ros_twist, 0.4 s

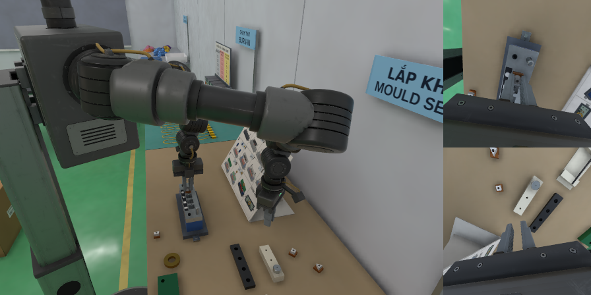R 439 -346 144, 0 0 -100, -92 -38 0, 17. L 349 7 97, -2 6 -100, 93 -35 -5, 13. Base. Camera -54 -774 728, 52 72 -46, 81 -59 0

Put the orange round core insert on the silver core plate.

right_twist: {linear: {x: 0.000, y: 0.000, z: 0.000}, angular: {x: 0.00, y: 0.00, z: 0.00}}
right_gripper: {position: 0.017}
left_twist: {linear: {x: -0.002, y: -0.001, z: -0.006}, angular: {x: -0.08, y: -0.04, z: -0.01}}
left_gripper: {position: 0.007}
cmd_vel: {linear: {x: 0.000, y: 0.000}, angular: {z: 0.000}}
